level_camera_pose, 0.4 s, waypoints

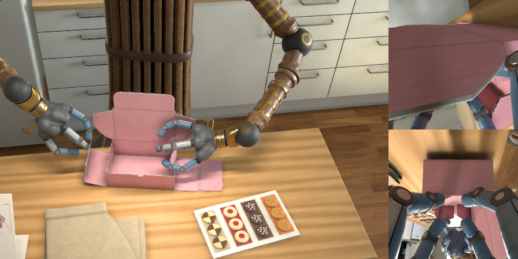R -309 1374 1269, 61 79 -2, 58 -43 69, 43, tips 0 -32 178, 31 0 178, 0 31 179, -31 0 178. L -32 1392 1276, -95 30 2, 23 71 66, 79, tips 0 50 179, 49 0 178, -1 -49 179, -46 -1 178. Base. Camera 2365, 3 71 70, 100 -5 0
R423843567561579498558457569043t500500500i500500500m500500500r500500500 L492848569405530502523571566079t500500500i500500500m500500500r500500500 B500500500

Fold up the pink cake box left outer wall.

R417861567580560498545444569045t500499500i501500500m500501500r499500500 L492850569404528502522571567083t500504501i500500501m500499501r478510502
